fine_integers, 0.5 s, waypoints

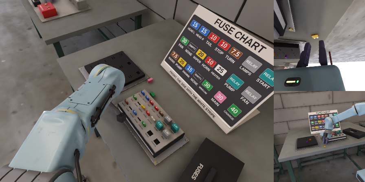R 347 437 37, -16 28 -95, -87 -49 0, 24. Base. Camera 253 67 585, 37 51 -78, 82 -57 2
34660,43666,3714,-25413,14928,4184,2407,0,0,0

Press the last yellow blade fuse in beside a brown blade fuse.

34698,43612,3602,-25371,14950,4205,2407,3,43,0
